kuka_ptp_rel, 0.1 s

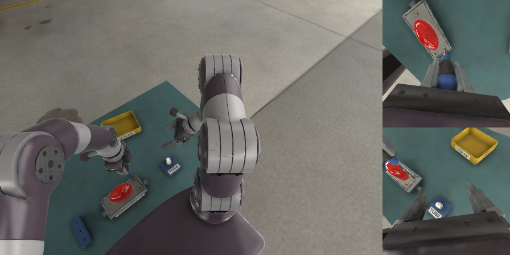R joints 41 8 64 95 81 48 17, 384 -257 179, 51 52 -68, 72 -69 1, 85. L joints -37 22 35 90 -2 32 -92, 377 -48 189, 3 0 -100, 75 -66 3, 30. Torso joints 872. Base. Camera -5 -50 857, 43 -38 -82, -66 -75 0

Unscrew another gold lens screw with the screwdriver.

L: PTP_REL {A1 -0.14, A2 -0.01, A3 0.07, A4 -0.11, A5 -0.47, A6 0.28, A7 13.36}
L: GRIP(20.9)
